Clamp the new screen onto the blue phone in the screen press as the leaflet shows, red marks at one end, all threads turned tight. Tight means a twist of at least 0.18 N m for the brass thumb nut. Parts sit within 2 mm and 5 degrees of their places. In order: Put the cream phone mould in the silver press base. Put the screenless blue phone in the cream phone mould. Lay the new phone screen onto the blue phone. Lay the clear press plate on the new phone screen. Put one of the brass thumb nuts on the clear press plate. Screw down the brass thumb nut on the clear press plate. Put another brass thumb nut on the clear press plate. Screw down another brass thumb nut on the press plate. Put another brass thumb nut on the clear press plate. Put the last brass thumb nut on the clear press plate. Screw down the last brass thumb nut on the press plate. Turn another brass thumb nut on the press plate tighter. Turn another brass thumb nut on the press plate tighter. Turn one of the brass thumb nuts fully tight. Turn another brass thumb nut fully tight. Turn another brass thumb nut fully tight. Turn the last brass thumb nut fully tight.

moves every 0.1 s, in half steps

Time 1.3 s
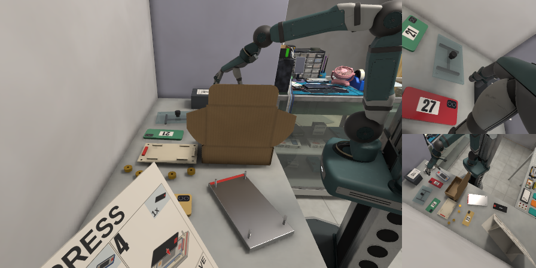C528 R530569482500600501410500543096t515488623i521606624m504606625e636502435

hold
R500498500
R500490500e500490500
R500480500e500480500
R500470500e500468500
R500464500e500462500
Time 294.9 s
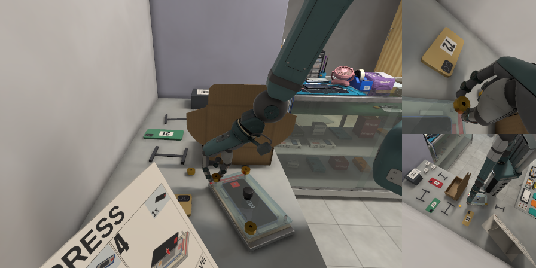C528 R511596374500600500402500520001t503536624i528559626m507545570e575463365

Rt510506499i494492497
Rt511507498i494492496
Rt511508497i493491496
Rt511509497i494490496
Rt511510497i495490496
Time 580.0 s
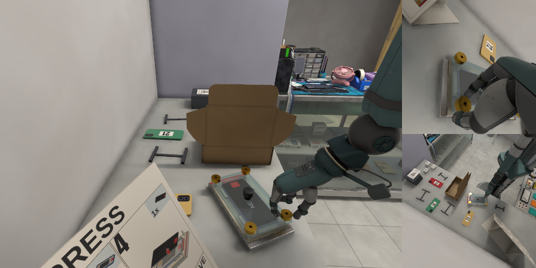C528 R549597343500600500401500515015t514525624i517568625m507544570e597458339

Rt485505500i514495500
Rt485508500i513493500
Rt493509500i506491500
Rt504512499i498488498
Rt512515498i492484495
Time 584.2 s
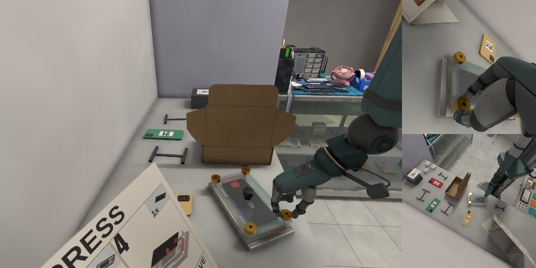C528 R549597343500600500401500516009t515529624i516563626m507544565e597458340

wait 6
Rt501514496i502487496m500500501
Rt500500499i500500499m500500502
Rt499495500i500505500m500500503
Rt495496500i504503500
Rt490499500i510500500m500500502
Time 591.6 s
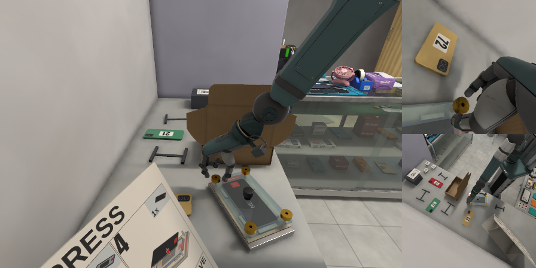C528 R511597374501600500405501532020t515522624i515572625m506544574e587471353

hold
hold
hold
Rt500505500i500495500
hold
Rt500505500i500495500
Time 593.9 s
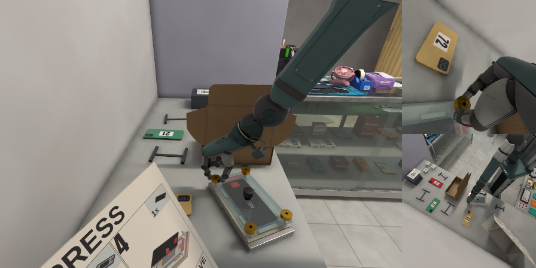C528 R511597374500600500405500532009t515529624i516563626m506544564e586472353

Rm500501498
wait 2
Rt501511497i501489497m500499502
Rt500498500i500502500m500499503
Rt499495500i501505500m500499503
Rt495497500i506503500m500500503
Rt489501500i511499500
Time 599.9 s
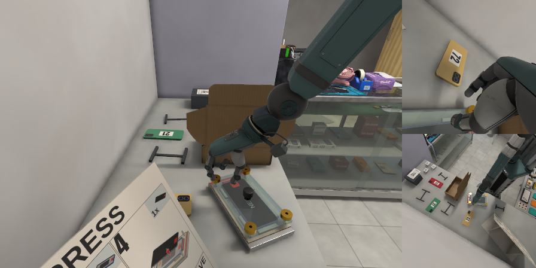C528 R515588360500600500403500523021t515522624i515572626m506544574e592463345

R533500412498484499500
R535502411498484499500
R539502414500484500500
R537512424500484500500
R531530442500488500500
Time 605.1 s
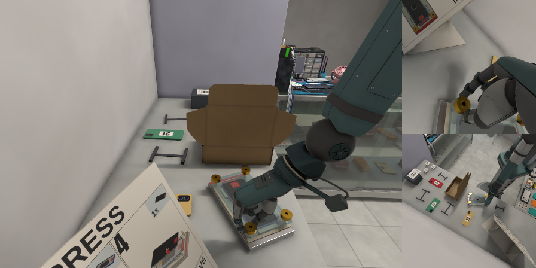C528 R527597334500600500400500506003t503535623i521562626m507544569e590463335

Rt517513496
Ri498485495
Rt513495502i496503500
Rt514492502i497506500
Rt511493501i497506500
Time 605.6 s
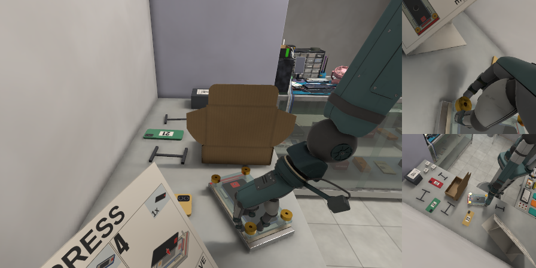C528 R527597334500600500400500505013t514527624i515567626m507544570e590463334

Rt500497500i503503500
Rt490500500i510499500
Rt485505500i515495500
Rt486508500i513492500
Rt494510500i505491499
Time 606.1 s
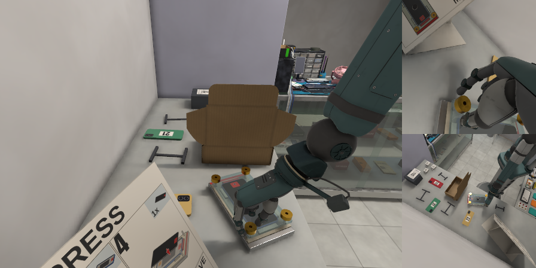C528 R527597334500600500400500506008t500530625i531563626m507544570e590463334

Rt505513499i497487497
Rt512516498i492484495
Rt514510499i492487496
hold
Rt514509498
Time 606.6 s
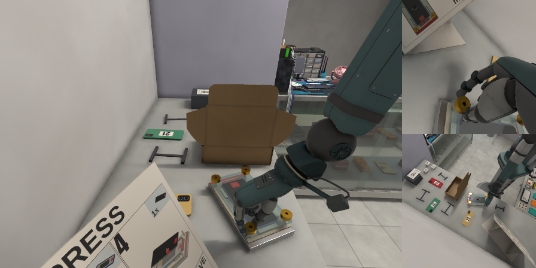C528 R527597334500600500400500506001t503536625i527560626m507544570e590463335

Rt515510497i494487494
Rt515511496i493487494
Rt515512496i493486494
Rt516512495i494486494
hold
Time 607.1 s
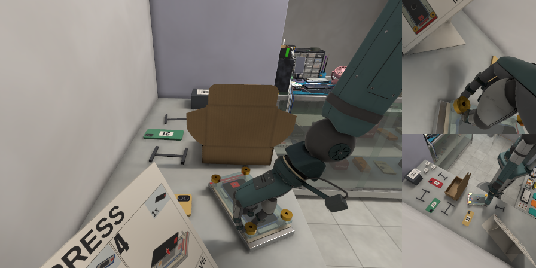C528 R527597334500600500400500506003t503535623i520562625m507544570e590463335

Rt517514496i498485495
Rt513513497i500485495
Rt513506499i499492498
Rt514495501i499502500
Rt514491502i498507500
hold
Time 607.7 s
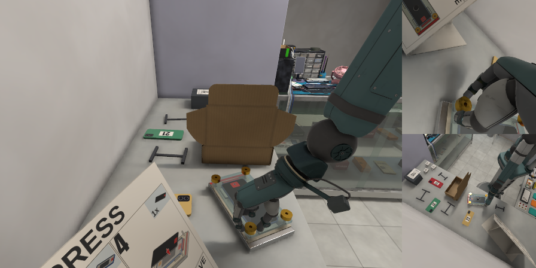C528 R527597334500600500400500505012t513528624i516566626m507544570e590463334

Rt503497500
Rt499499500i500501500
Ri501500500
Rt500500501i500499500
Rt500500501i500499500m500499503
Rt499500500i499500500m500499504
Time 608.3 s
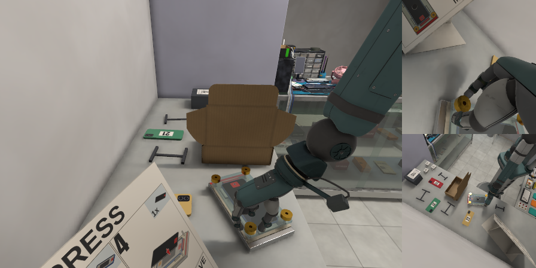C528 R527597334500600500400500506016t515525625i515569626m507544570e590463335

Rt500504500i500497500
R500500500t500507500i500494500
Rt500506500
Ri500499500
Rt500506498i501494498
Rt501512496i502488496m500500497
Rt502517495i503483495
Rt502516495m500500497
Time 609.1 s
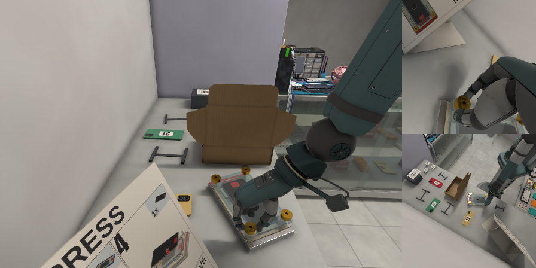C528 R527597334500600500400500506009t515530624i515565625m507543571e590463335

Rm500500497
Rm500500497
Rm500500497
hold
Rm500500497
hold
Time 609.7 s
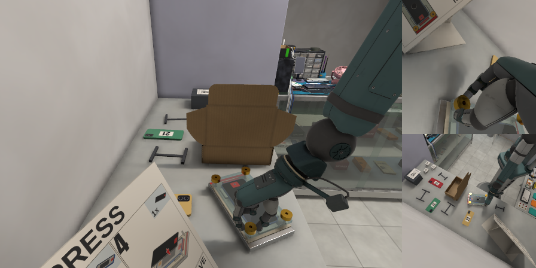C528 R527597335500600500400500506009t515530624i516565625m507543567e590463335

hold
Rm500501498
hold
hold
Rm500501499
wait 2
Rt501513496i501488496m500500501
Rt500499500i500501500m500499502
Rt499495500i501505500m500499503
Rt495496500i506504500m500500503
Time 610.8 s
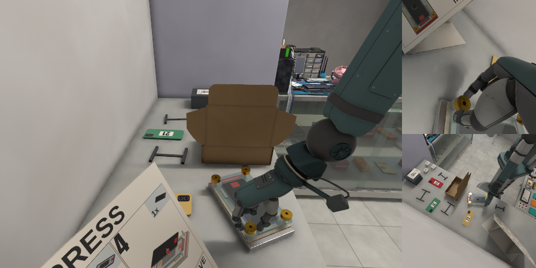C528 R527597334500600500400500506014t514527624i516568625m507544566e590463335

Rt489500500i511500500m500500503
Rt486506500i514495500
Rt487508500i511493500m500500502
Rt497510500i504491499
Rt507513499i496487498
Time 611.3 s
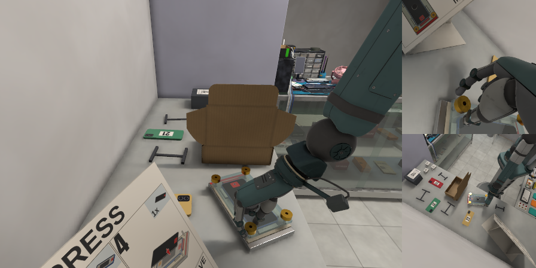C528 R527597334500600500400500506005t499533625i531562625m507544569e590463335

Rt513516497i492484495m500500501
Rt514510499i492488496
hold
Rt514509498m500500501
Rt516510497i494488495
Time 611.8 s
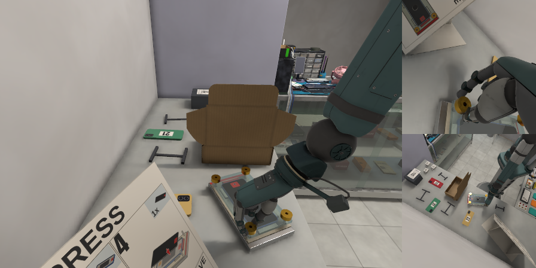C528 R527597334500600500400500505001t501536624i526560626m507544570e590463334

Rt517511496i494488494
Rt517512496i493487494
Rt517513496
Rt517513496i496486495
hold
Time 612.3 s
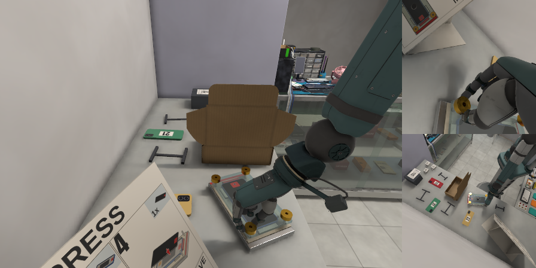C528 R527597334500600500400500505003t503535623i518562625m507544570e590463335

Rt513495501i496503500
Rt513492501i497506500
Rt514492501i498507500
Rt504496500i502504500
Rt493500500i509500500
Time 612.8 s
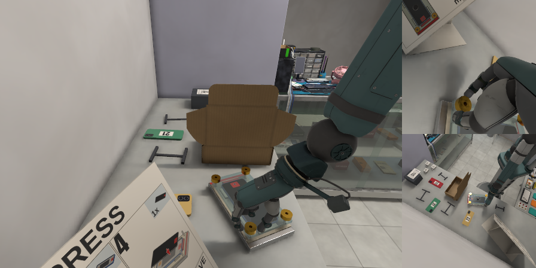C528 R527597334500600500400500505015t516526624i515569625m507544570e590463334

Rt486504500i514496500
Rt485508500i514493500
Rt491509501i507492500
Rt501512500i499489498
Rt511515498i493485496
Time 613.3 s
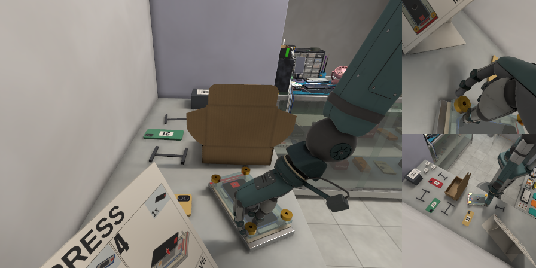C528 R527597334500600500400500506001t501536625i530559625m507544570e590463335

Rt513515497i492484495
Rt514509499i493488496
Rt514508499
Rt515509498i493488495
Rt516511497
Rt517512496i494487494
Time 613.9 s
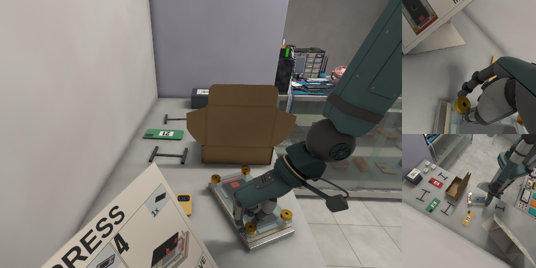C528 R527597334500600500400500506001t502536624i524560626m507544570e590463334

Rt517512495i495487494
Rt517513495i495486494
Ri496486495
Rt517513496
Rt513508499i499490497
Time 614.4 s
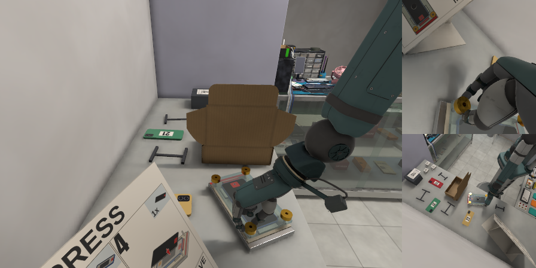C528 R526597334500600500400500505003t503535622i517562625m507544570e590464334

Rt514498501i499500499
Rt514491502i498507500
Ri498507500
hold
Rt501498500i500502500
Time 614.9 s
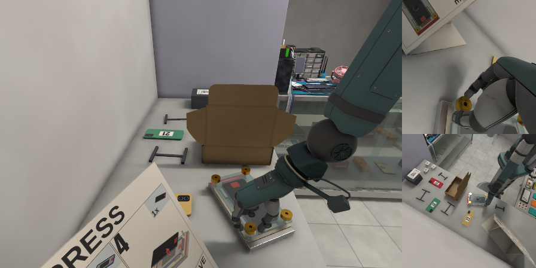C528 R527597334500600500400500505015t516526624i515569625m507544570e590463334

Rt499499500i501501500
Rt500501500i500499500
R501500503500500500500t500499500i500499500m500500502
Rt500499500m499500502
R500500500m499500502
Rt499504500i500495500m500499503
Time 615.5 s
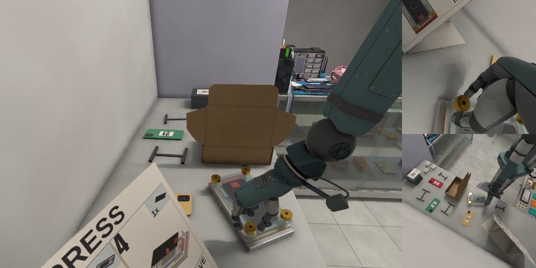C528 R527597335500600500400500506016t516525624i515569625m506544572e590463335

hold
Rt500504500i500495500
Rt500499500i500499500
Rt501504499i501494499m500500499
Rt501509498i502490497m500500497
Rt501514496i502485495
Rm500500497
Rt501514496i502485495m500500497
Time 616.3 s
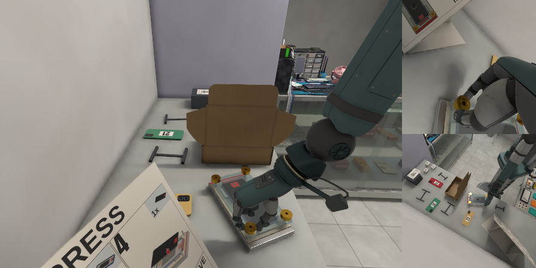C528 R527597335500600500400500506009t515529624i515564625m507543571e590463335

Rt502514496m500500497
Rm500500497
Rm500500497
hold
Rm500500497
hold
Rm500500497
hold
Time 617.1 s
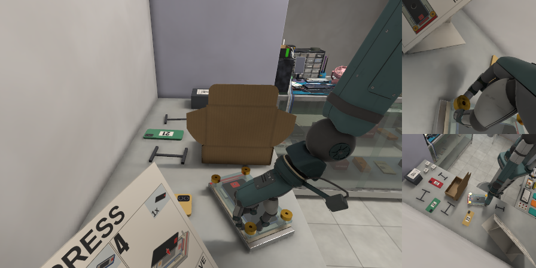C528 R527597335500600500400500506009t515530624i515564625m507544564e590463335

hold
Rm499501499
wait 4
Rt501510497i502490497m500500501
Rt500497500i500503500m500500502
Rt499495500i501505500m500500503
Rt494497500i506503500m500500503
Rt488501500i511498500
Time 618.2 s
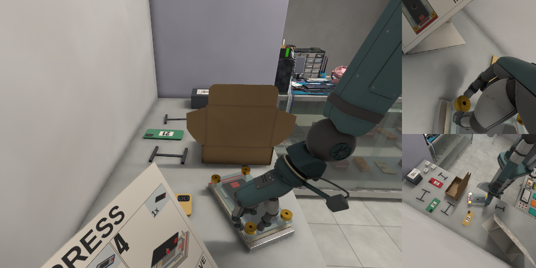C528 R527597334500600500400500506015t513526624i517568625m506544565e590463335

Rt486506500i514494500m500500502
Rt489508500i510492500
Rt498510500i502491499m500500502
Rt507514499i495487497
Rt512516498i492484495
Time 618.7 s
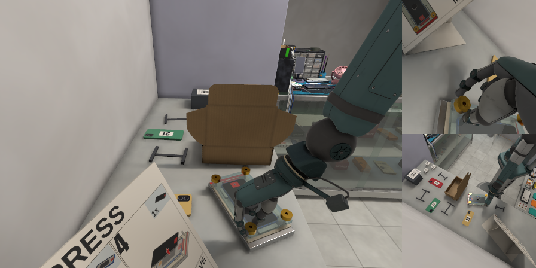C528 R527597334500600500400500506001t501536624i529559625m506544568e590463335

Rt514509499i493487496
Rt514509498
Ri493488495m500500501
Rt514510497i493487494
Rt515511496
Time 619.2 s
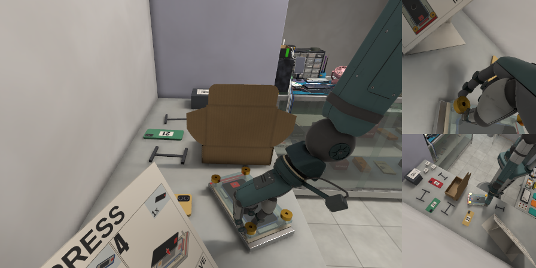C528 R527597334500600500400500506002t503535623i524561626m506544569e590463335

Rt515512496i495486494
Rt516512495i496486494
Ri496486494
hold
Rt512494502i497503500
